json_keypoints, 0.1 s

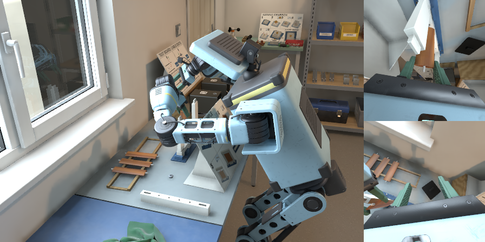R 558 -192 319, 73 13 -67, 48 -80 36, 69. L 467 -82 226, -25 -43 -87, 86 -51 1, 46. Base. Camera -80 1416 914, 32 -85 -42, -94 -34 -3
{"right": {"points": [470.5, -207.6, 399.8, 536.6, -156.9, 302.8, 578.9, -227.8, 334.9]}, "left": {"points": [497.0, -30.7, 330.0, 495.7, -99.0, 226.0, 439.2, -65.9, 225.6]}, "base": [0.0, 0.0, 0.000]}

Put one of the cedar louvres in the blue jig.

{"right": {"points": [470.6, -207.5, 399.6, 536.7, -156.8, 302.6, 578.9, -227.7, 334.8]}, "left": {"points": [497.4, -29.2, 326.4, 492.2, -95.4, 222.7, 444.3, -67.4, 222.0]}, "base": [-0.2, 0.1, 0.000]}
